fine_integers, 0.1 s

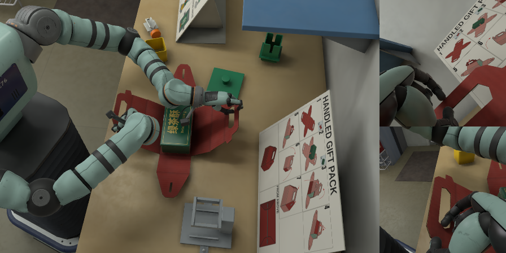R 338 160 107, -67 -27 -69, -9 96 -28, 11, tips 15 22 91, 14 54 92, 6 38 54. L 650 357 118, 67 27 -69, -64 -26 -72, 5, tips 15 -27 91, 16 -52 92, 5 -37 53. Base. Camera 820 -264 1090, -24 45 -86, 89 45 -2
33766,16015,10731,-185,-23717,3828,1138,1466,2207,9127,1448,5411,9222,554,3799,5384,64961,35719,11771,-20010,13434,-5776,537,1497,-2687,9145,1582,-5225,9197,524,-3743,5257,0,0,0

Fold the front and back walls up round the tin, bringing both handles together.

34352,16326,11410,-164,-23176,4045,0,1474,3352,8578,1658,4261,8654,554,3801,5374,64417,35441,12305,-19576,13178,-6008,0,1558,-3734,8559,1690,-4223,8663,521,-3745,5248,1,3,3
